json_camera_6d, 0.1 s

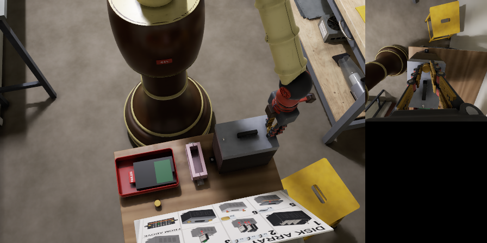R 294 20 1140, 1 42 91, 31 86 -40, 23. Base. Camera 1260, -2 -43 -90
{"arm": {"position": [0.294, 0.020, 1.140], "rotation": [0.952, -0.282, 0.120, 0.306, 0.862, -0.405], "gripper": 0.023}, "base": [0.000, 0.000, 0.000]}

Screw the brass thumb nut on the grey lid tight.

{"arm": {"position": [0.295, 0.020, 1.140], "rotation": [0.967, 0.228, -0.110, -0.253, 0.879, -0.403], "gripper": 0.018}, "base": [0.000, 0.000, 0.000]}
